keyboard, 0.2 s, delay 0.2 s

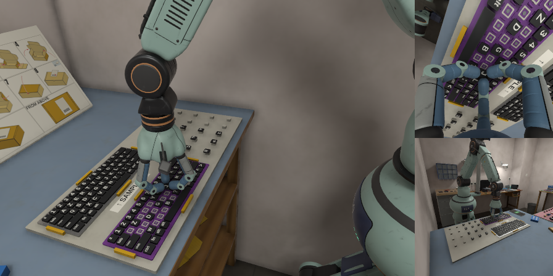R -96 408 477, 0 100 0, -95 0 30, 13, tips 0 -15 132, 12 7 133, -12 7 132. Base. Camera 435, -1 52 85, 100 2 0

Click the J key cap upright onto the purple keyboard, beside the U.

> f2 x13
